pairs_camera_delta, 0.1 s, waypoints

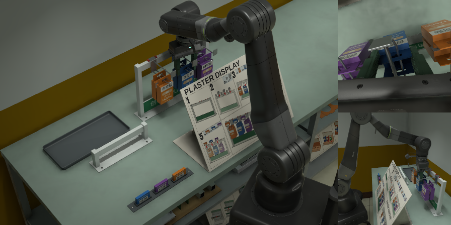R 59 -156 1923, 2 74 67, -88 33 -34, 54. Base. Camera 1363, -2 -74 -67

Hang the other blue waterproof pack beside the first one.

position x=+0 y=+0 z=+0 rotation rx=+0.1 ry=+0.0 rz=+0.0 grip=+16 | base forward=+0 left=+0 turn_left=+0.0
